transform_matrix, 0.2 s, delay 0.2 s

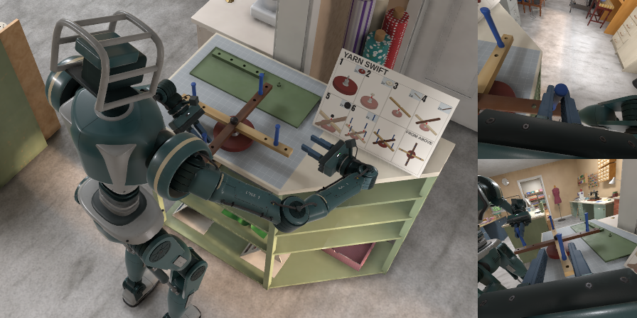R 479 -333 191, -1 100 -8, 100 1 0, 38. L 285 -62 150, 5 -79 -62, -100 -6 0, 13. Base. Camera -477 -877 1598, 44 39 -81, 67 -74 1
right matrix: -0.004 1.000 -0.008 0.479 0.081 0.008 0.997 -0.333 0.997 0.004 -0.081 0.191; gripper: 0.038
left matrix: 0.031 -0.998 0.047 0.285 -0.615 -0.056 -0.787 -0.062 0.788 -0.004 -0.616 0.150; gripper: 0.013
base: 0.000 0.000 0.000

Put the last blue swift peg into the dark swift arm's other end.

left matrix: 0.031 -0.998 0.048 0.285 -0.615 -0.056 -0.786 -0.062 0.788 -0.005 -0.616 0.147; gripper: 0.011
